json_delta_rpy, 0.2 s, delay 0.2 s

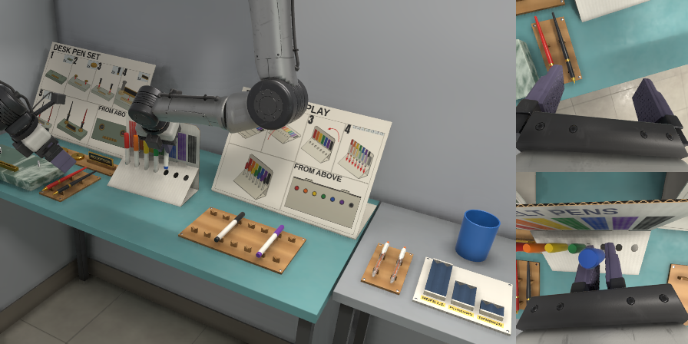R 154 -18 142, 59 -1 -80, -3 -100 -1, 12. L -6 190 149, 46 -38 -80, -64 -77 0, 94. Base. Camera -965 -429 689, 88 13 -46, 18 -98 7

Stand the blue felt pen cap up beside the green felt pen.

{"right": {"position": {"x": 0.2, "y": 0.4, "z": -0.4}, "grip": 0.00}}
